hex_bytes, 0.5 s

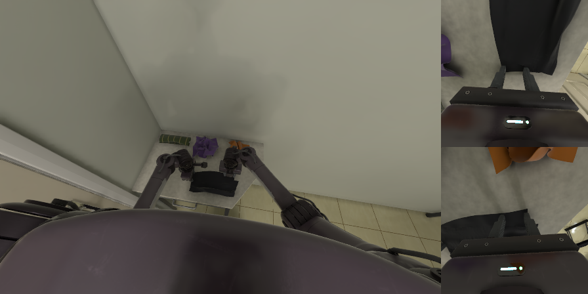R 52 781 316, 1 100 0, 99 0 -16, 41. L -159 782 307, 2 100 0, -11 0 -99, 38. Base. Head 9 57. Camera 1597, 0 84 54, 100 0 0

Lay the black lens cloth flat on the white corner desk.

801803823800800800AEF7FA7FF8297FE8017E5B44800800800800800
